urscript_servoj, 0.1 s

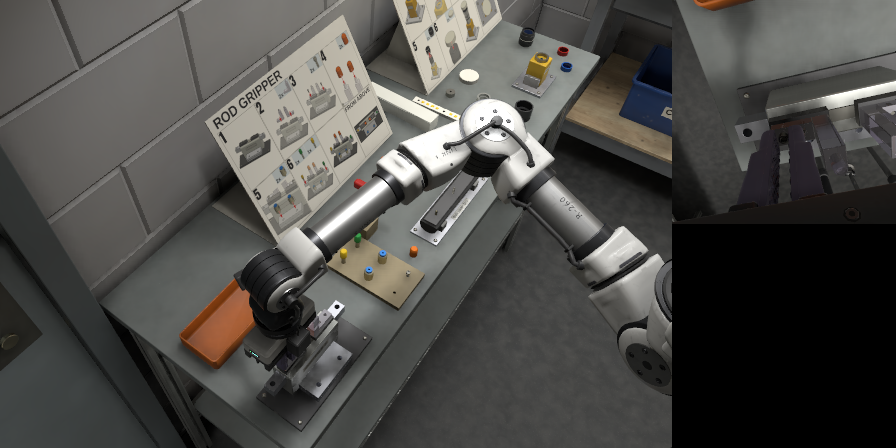R joints 0 108 -99 99 -73 79 76, 585 389 988, -1 0 -100, 33 -94 0, 10. Torso joints 687. Base. Camera 199 556 1854, 51 -35 -78, -56 -83 0
servoj([0.0057, 1.8836, -1.7324, 1.7228, -1.2751, 1.3739, 1.3198])
rq_move(233)
set_torso([0.687])
set_base([0.000, 0.000, 0.0000])

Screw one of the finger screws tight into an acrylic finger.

servoj([0.0048, 1.8822, -1.7335, 1.7206, -1.2754, 1.3739, 1.3183])
rq_move(255)
set_base([0.000, 0.000, -0.0002])
